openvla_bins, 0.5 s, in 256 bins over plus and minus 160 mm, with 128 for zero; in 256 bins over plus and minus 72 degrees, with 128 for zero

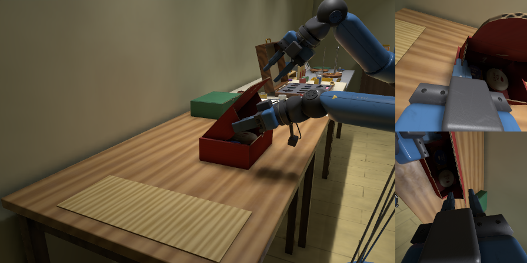R 227 -178 957, -57 62 54, -66 -73 13, 35. L 115 -15 910, -82 25 52, 43 -32 84, 2. Base. Camera 396, -2 -95 -31

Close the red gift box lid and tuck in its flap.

108 141 145 127 128 127 96 128 128 128 128 128 128 0 128 128 128
